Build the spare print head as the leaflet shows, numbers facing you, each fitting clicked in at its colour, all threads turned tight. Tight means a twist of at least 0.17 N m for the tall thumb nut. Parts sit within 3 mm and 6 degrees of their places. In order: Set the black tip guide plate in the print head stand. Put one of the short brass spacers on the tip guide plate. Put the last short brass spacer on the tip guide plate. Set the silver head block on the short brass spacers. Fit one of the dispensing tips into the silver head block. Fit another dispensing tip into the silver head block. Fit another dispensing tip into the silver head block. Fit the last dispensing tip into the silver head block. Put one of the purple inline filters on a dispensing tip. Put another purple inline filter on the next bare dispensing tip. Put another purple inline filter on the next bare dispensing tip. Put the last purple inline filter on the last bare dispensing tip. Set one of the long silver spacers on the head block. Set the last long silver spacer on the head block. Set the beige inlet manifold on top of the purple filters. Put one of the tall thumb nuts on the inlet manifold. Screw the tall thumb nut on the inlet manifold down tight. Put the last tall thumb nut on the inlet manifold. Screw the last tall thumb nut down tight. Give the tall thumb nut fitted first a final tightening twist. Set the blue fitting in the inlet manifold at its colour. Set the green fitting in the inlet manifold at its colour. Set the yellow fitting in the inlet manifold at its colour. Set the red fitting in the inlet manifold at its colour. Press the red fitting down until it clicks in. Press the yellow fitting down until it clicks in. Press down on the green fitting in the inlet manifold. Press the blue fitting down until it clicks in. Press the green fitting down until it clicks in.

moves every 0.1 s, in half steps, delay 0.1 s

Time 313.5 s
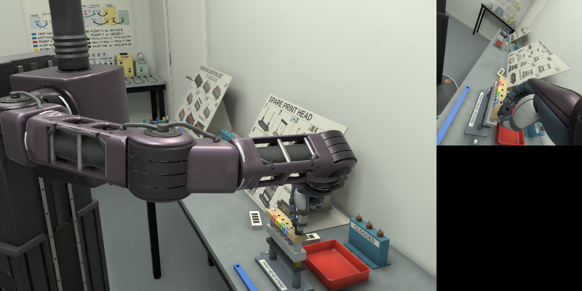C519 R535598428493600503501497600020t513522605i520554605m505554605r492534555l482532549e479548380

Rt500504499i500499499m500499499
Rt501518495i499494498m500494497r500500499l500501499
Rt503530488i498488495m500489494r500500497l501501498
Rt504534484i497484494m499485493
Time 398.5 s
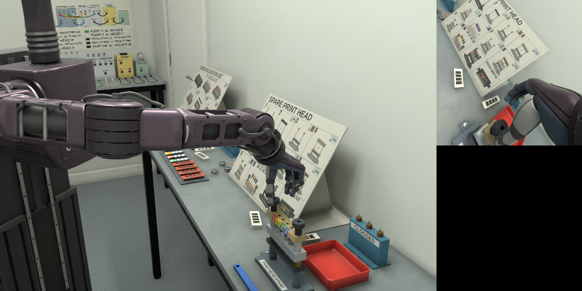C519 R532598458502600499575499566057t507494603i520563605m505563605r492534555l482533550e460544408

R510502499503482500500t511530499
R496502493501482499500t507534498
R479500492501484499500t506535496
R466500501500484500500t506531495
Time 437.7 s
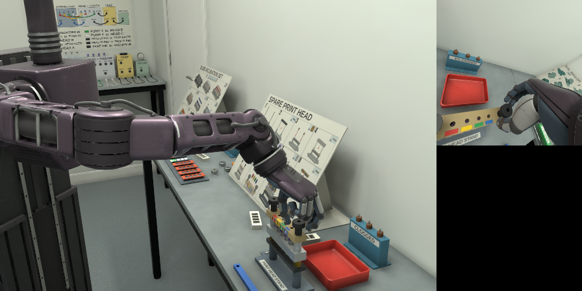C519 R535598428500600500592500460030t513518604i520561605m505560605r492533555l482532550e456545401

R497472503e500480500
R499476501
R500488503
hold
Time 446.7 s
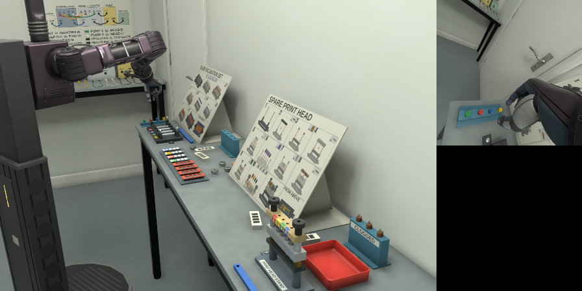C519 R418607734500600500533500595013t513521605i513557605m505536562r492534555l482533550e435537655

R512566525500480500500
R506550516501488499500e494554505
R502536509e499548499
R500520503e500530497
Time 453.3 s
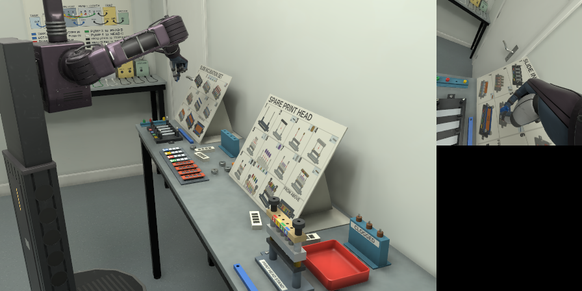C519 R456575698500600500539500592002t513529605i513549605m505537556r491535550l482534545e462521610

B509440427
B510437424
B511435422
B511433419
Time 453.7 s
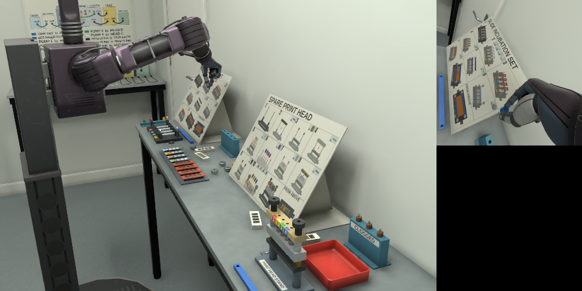C519 R492575655500600500558500582002t513529605i513549605m505537556r491535550l482534545e479521568

B510432418
B510430415
B510431416
R496498498 B511432417
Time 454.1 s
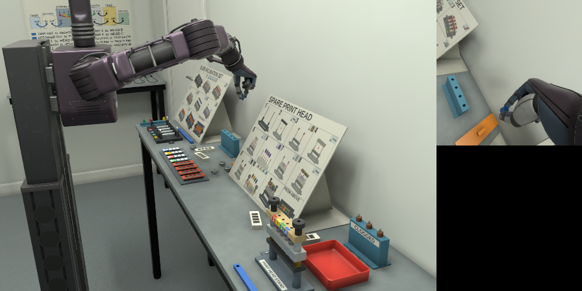C519 R521575599500600500576500565002t513529605i513549605m505537556r491535550l482534545e486521518

B511433419
B510435421
B510437425
B510441429
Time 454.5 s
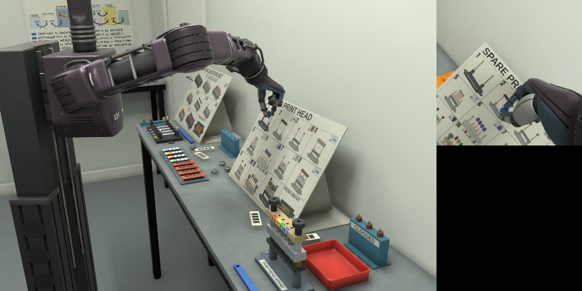C519 R534575538500600501589500545002t513529605i513549605m505537556r491535550l482534545e482521468

B509445433
B508449438
B508454445
B508460451
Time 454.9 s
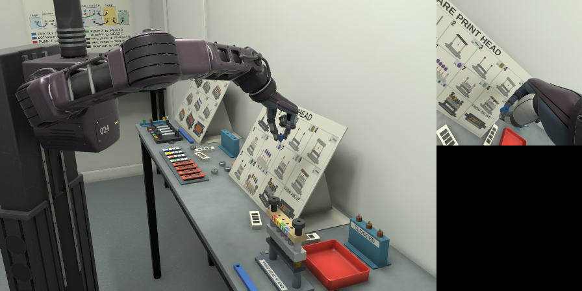C519 R534575485500600501597500526002t513529605i513549605m505537556r491535550l482534545e468521428

B507466458
B506472465
B504477472
B503483480
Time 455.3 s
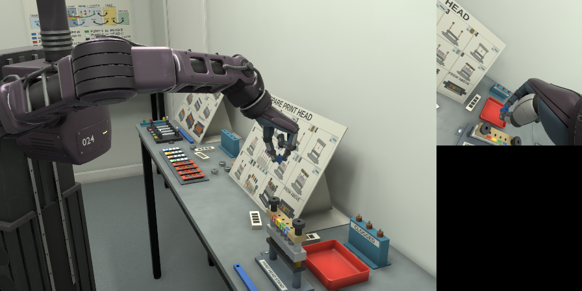C519 R528575450500600501599500512002t513529605i513549605m505537556r491535550l482534545e454521400

B502490488
hold
hold
hold
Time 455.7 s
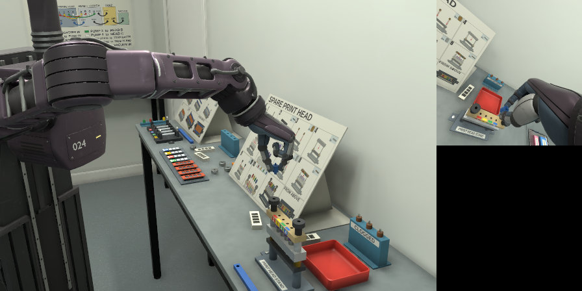C519 R525575442500600501600500509002t513529605i513549605m505537556r491535550l482534545e451521397

hold
hold
R505514490500494500500
R512530484500488500500
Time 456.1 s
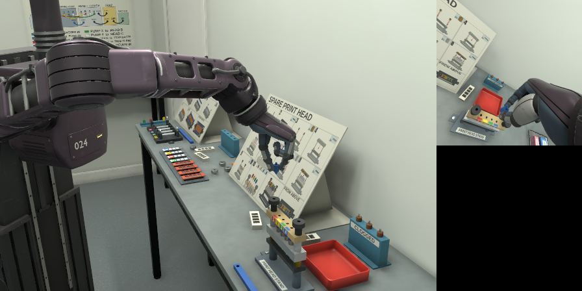C519 R526575443500600500600500509002t513529605i513549605m505537556r491535550l482534545e451521397

R518546475500480500500
R522552471500476500500
R523558468500472500500
R520560471499474499500t501508498r500500501
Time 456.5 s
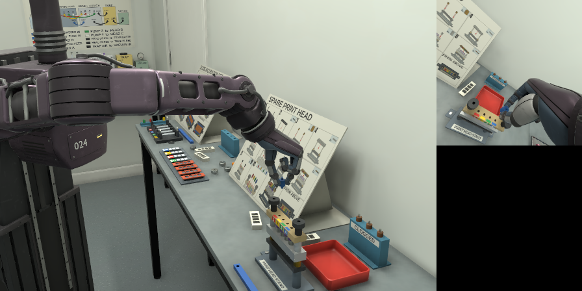C519 R529583438500600501598500521002t513529605i513549605m505537556r491535550l482534545e452528394

R514558479499482499500i501493498
R507552490t501509497i501492498m500500499r500500499l500501499
R501538499500496500500t501508497i501492498m500500498e506516503
R500528503t501505498i501494498m500500499e501510501
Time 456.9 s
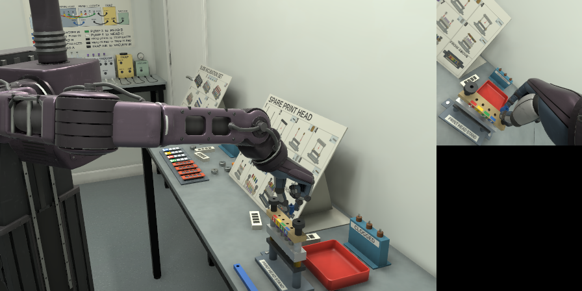C519 R532594433500600500594500533001t513530605i513550606m505537556r491535550l482534545e453537393

R500514503l500500501
Rm500500501r500500501
hold
hold
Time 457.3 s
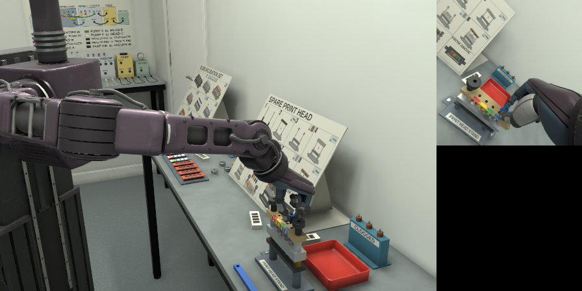C519 R532598433500600500594500534002t514529604i513549605m505537556r491535550l482534545e453539393

hold
hold
R498498504
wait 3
R500502503500500497500
R500504500502500493500
R500510500
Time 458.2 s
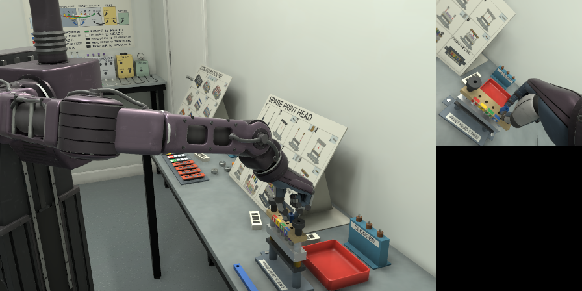C519 R532598433500600500594499534002t514529604i513549605m505537556r491535550l482534545e453539393

R500512500
R500516503
R500514503
R498510504
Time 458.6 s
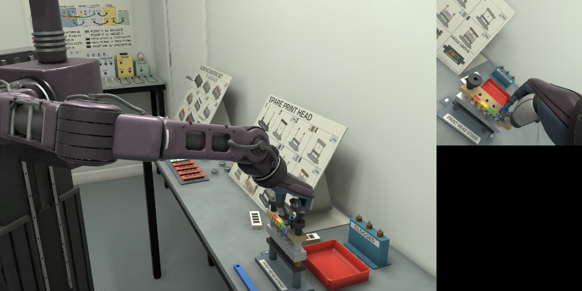C519 R533600433503600501594497534002t514529604i513549605m505537556r491535550l482534545e453541393

hold
hold
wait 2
Rt500504499i500496499m500500501
Rt500501500i500499500
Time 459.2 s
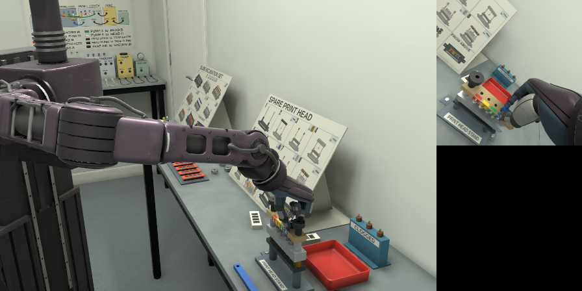C519 R533601433503600501594497534002t513529604i513550605m506537556r491535550l482534545e453541393

Rt500499500i500501500m500500499
Rt500497500i500503500m500500499
Rt501495500i500505500
Rt500492500i499507500m500500502r500499502l500499502
R499498501t500495500m500501503r500499504l501499502
Rt499497500m500499505l501499503
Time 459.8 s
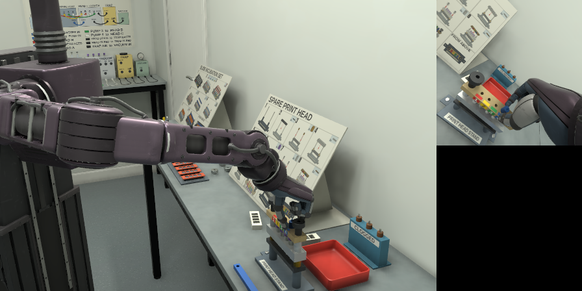C519 R533602433503600501594497534010t513524605i513555606m506537556r491535550l481534546e453541393

Rr500499503l501499502
Rm500499503r500500502
Ri500499500l500500501
Rm500500501r500500501l500500501
hold
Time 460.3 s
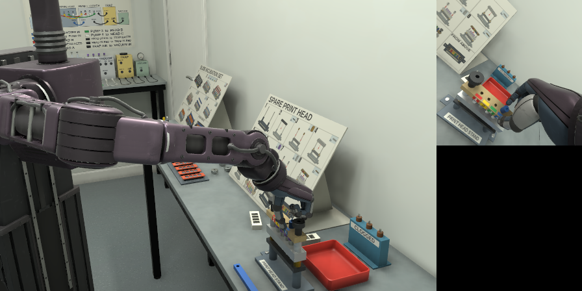C519 R533601433503600501594497534013t513521605i512558606m506536562r492534555l482533550e453541393

hold
R500496503
R500480503
R500460503
R497442506
R491436511500502500500
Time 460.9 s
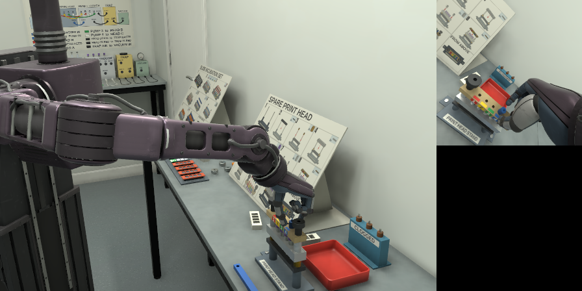C519 R533598433503600501594497534013t513521605i512558606m506536562r492534555l482533550e453540393

R478442526500510500500e492452500
R463452542499518501500
R451466556499522501500
R448474559499524501500
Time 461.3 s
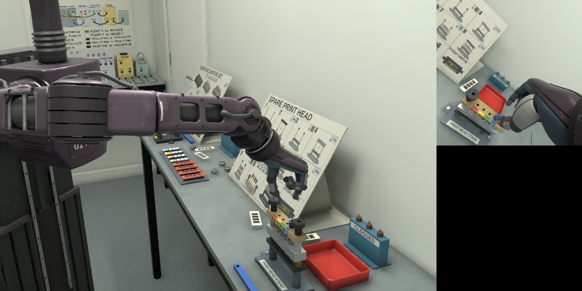C519 R529587437503600501596497528013t513521605i512558606m506536562r492534555l482533550e451531392

R454484553500522503500
R463488542501516501500
R479494525
R491498511
